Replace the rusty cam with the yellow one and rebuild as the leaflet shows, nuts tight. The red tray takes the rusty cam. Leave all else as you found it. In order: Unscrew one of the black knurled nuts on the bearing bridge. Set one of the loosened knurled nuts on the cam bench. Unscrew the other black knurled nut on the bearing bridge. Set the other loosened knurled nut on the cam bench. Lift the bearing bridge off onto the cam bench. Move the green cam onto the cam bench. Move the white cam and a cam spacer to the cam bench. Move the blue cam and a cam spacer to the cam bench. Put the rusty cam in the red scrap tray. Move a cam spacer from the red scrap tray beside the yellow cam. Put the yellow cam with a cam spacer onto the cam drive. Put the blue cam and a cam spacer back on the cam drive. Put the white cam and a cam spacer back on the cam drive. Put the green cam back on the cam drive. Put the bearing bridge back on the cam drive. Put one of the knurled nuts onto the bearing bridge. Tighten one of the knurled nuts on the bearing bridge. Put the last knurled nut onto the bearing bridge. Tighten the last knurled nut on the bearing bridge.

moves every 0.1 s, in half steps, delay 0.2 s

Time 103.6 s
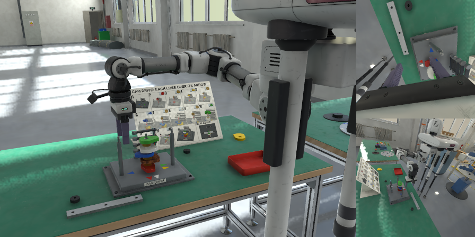C518 R456594489500600500461500592071e535540527

R557512597500500500500
R537530564
R518542531
R505532506
hold
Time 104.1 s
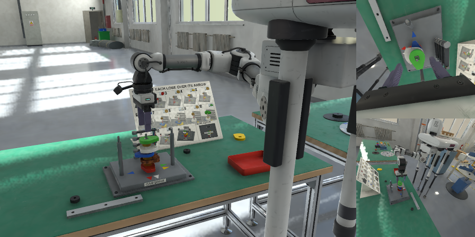C518 R469596512500600500461500592071e557541534

R500500500
hold
hold
hold
R500522500
R498544501
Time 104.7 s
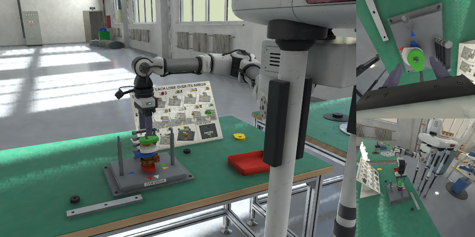C518 R469599513500600500461500592071e557543534

R498546501
R500532500500498500464
R500516500
R500508500500500500500
hold
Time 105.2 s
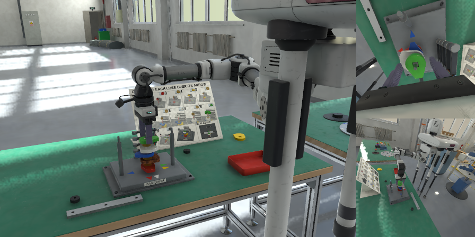C518 R469607513500600500460500592071e557547535

hold
hold
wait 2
R500476500
R500450500
R506426499
